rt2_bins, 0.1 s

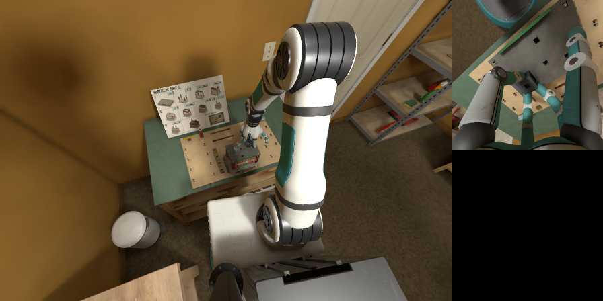R 485 -23 163, -4 0 -100, 99 17 -4, 29, tips 0 -23 146, 96 -31 142, 14 18 146, -13 18 146, -89 -29 145. Base. Camera 9 176 920, 50 -8 -86, -16 -99 0

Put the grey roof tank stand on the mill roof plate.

0 128 128 128 128 128 128 231 128 128 128 128 128 128 128 128 128 127 128 129 128 128 128 128 128 128
